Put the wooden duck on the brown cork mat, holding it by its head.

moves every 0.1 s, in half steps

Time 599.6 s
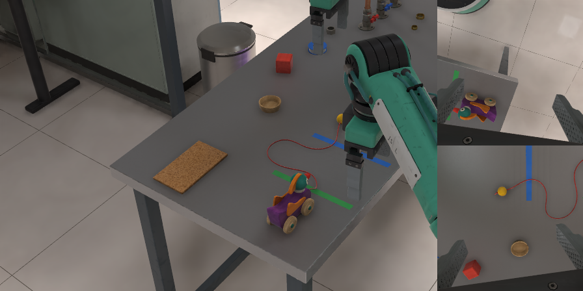C540 R545698571500600501446501416110e622654621 L545694454500600500447500415110e575671372

R503498501 L503498501
hold
L500502500500504500500
L496508500503510501500
L490514502504516500500e499518503
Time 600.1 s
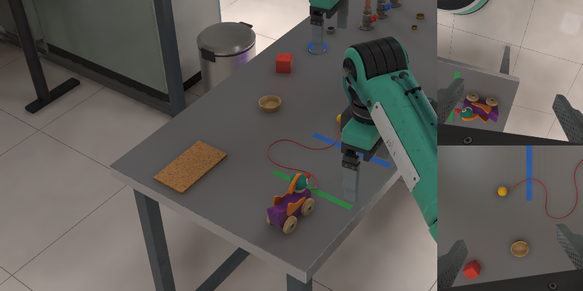C540 R545698571500600501446501416110e622654621 L543695454500600502443501418110e575673372

L485520506506520500500e496524506
L480524510506526500500e491530510
L476530516506534500500e486536514
L474536521507540502500e485540517
L472542528508546503500e484546519
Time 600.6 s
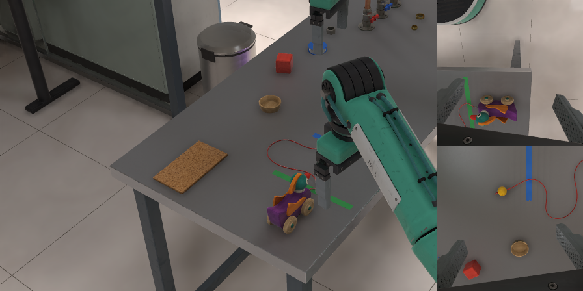C540 R544698571500600501446501416110e622654621 L537703457502600507423506436110e573682375

L471544535508552503500e477548528
L472544543507556506500e471548537
L471544552505560509500e465544544
L474540560504562509500e461540549
L474536566502562510500e459538555
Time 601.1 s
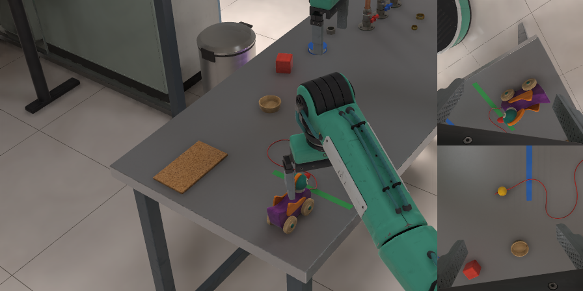C540 R544698571500600501446501416110e622654621 L528717472502599511400503492110e565694385

L477532569500562511500e458528557
L479526568499560513500e460518556
L483522567499558513500e462512556
L485516562496554512500e464506551
L487512554496548512500e468500549
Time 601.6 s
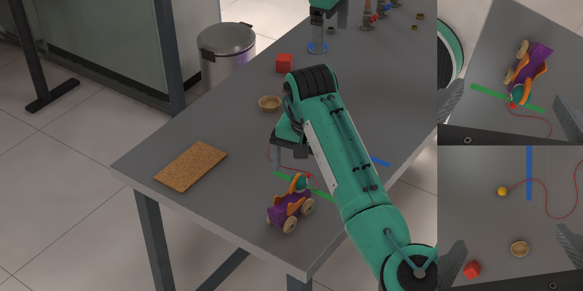C540 R544698571500600501446501416110e622654621 L522724490497600509412493546110e554698400

L490506547495540510500e473498541
L495504536495532510500e479496534
L498502527497524508500e485500527
L499500515498514505500e491498516
L500498506
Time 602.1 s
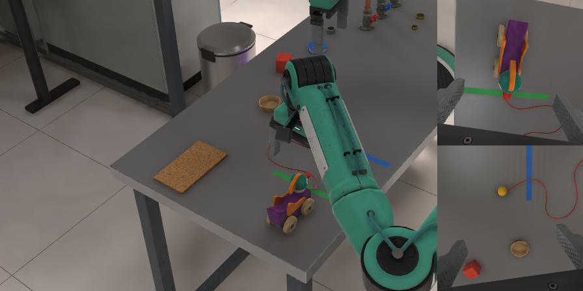C540 R544698571500600501446501416110e622654621 L520725498492599506425490566110e549697408

hold
L503498501500500500500
hold
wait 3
L506496500
hold
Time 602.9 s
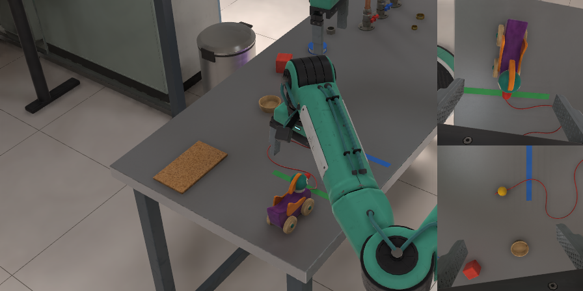C540 R544698571500600501446501416110e622653621 L520725498492599506425490566110e549697408

hold
hold
L503514503500498500462
L503534507500496500460
L502550510500496500471
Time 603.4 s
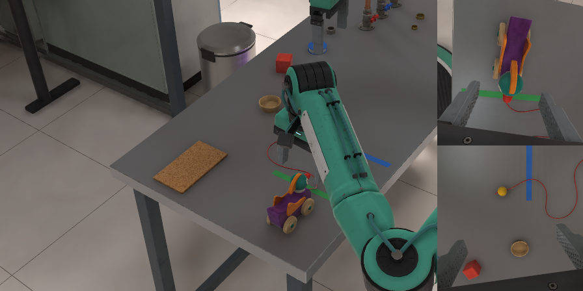C540 R544698571500600501446501416110e622653621 L520730499492599506424490564066e549699408

L499556509500498500486
L500548506
L501530504
L501512502
R504498500 L503502501
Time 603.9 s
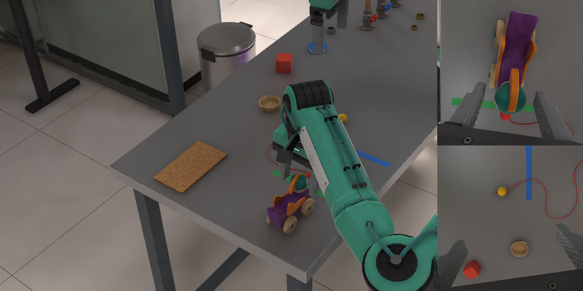C540 R544698571500600501446501416110e622653621 L520740500492599506424490564060e550702409

hold
L503498501500500500460
hold
hold
hold
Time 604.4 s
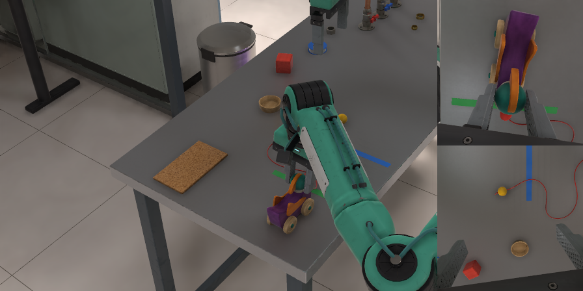C540 R545698571500600501446501416110e622654621 L520740500492600506424490564035e550703409

L502494499
L502486499
L503474501
L503460501
L503450501
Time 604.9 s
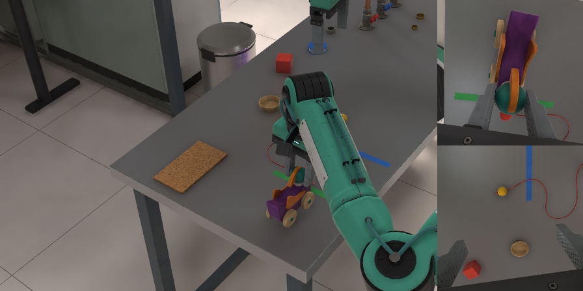C540 R545698571500600501446501416110e622654621 L520734500492600506424490564035e549701409

L504456499
L503468501
L503482501
L503492501
hold
hold
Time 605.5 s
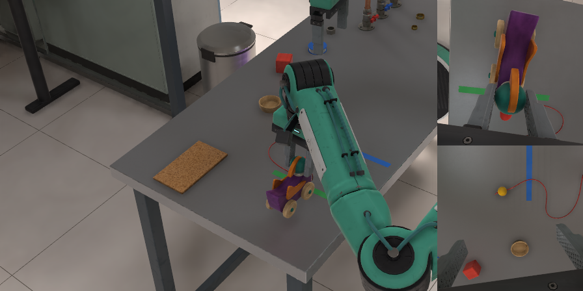C540 R545698571500600501446501416110e622653621 L520729500492600506424490564035e548699410

L491496510
L475496523501500502500
L457496538
L444496550
L433494558
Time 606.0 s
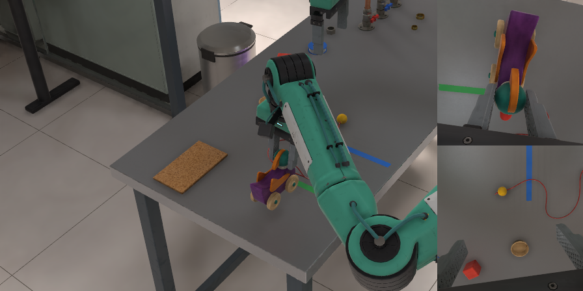C540 R545698571500600501446501416110e622653621 L511728507492599507424490564035e544701420

L426492563
L425492566
L425492566
L425494566
L425494566
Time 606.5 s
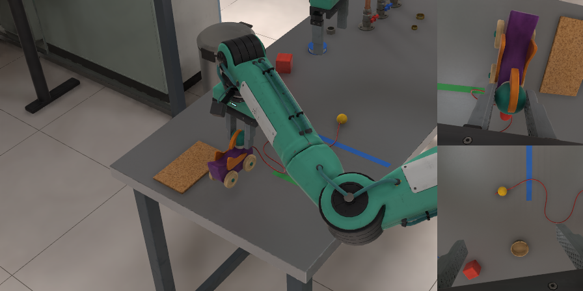C540 R544698571500600501446501416110e622653621 L489728525493600506424490564035e538698443

L423494567
L424496564500498504500
L433506558
L444516550
L462528534
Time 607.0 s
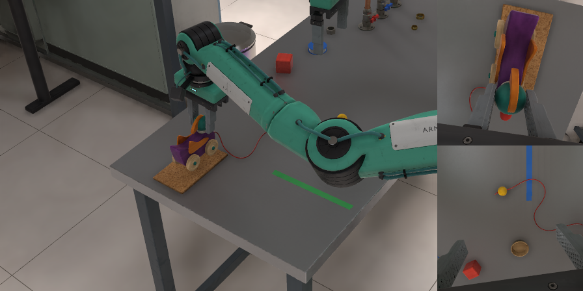C540 R544698571500600501446501416110e622653621 L470730541492600506424490564035e536691469

L476534520
L488530509
L497522503
L503512501
L503504501502500499527
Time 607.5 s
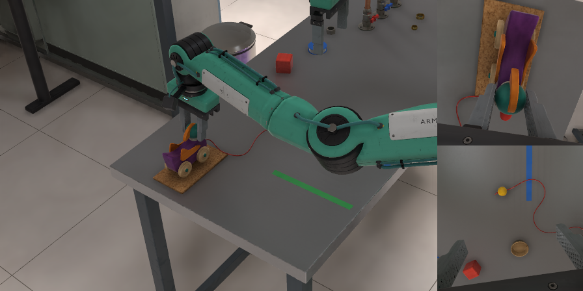C540 R545698571500600501446501416110e622653621 L466738544491599506424489564035e538691475

hold
L504498500
hold
L504496499498500501507
L506482498
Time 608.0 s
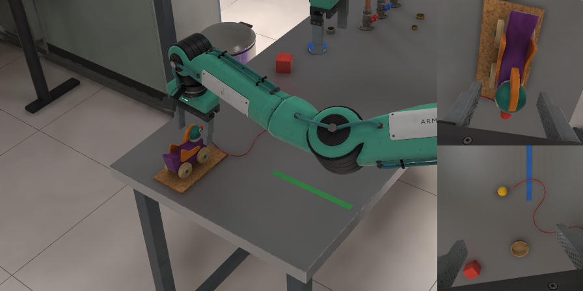C540 R545698571500600501446501416110e622653621 L466738544492599507424489564069e538691476

L507464497500500500507
L509440496
L510422494501500502507e490464495
L510410494
L510412494500500500507
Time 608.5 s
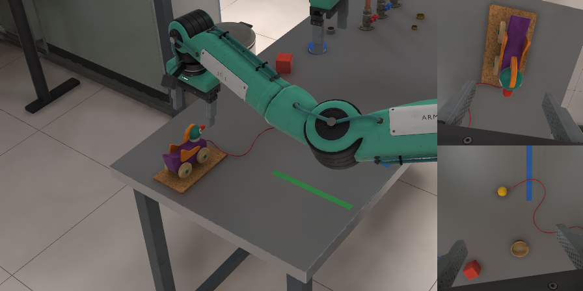C540 R545698571500600501446501416110e622653621 L467722543490599507424488563083e536685472

L511430496
L507454497
L504476499
hold
L504498500
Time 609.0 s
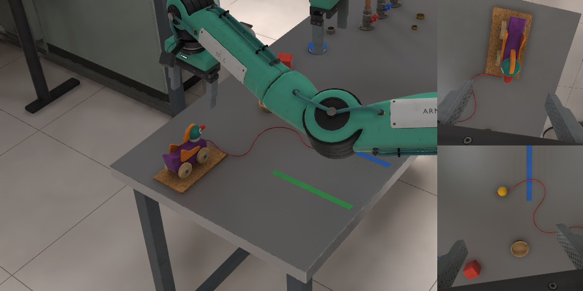C540 R545698571500600501446501416110e622653621 L468711543491599507424489564090e535680472

hold
hold
hold
hold
hold
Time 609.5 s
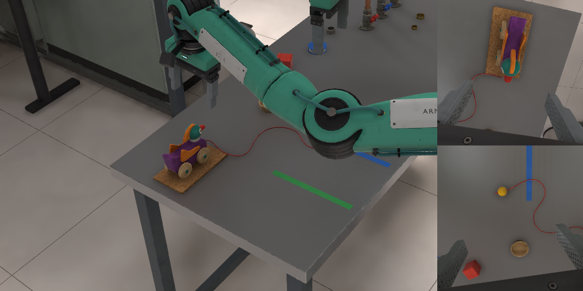C540 R545698571500600501446501416110e622653621 L468711543491599507424489564090e535680472

hold
hold
hold
hold
hold
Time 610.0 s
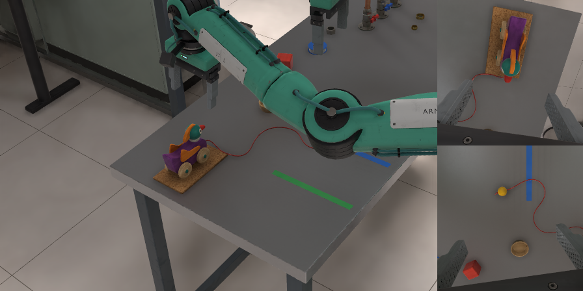C540 R545698571500600501446501416110e622653621 L468711543491599507424489564090e535680472

done
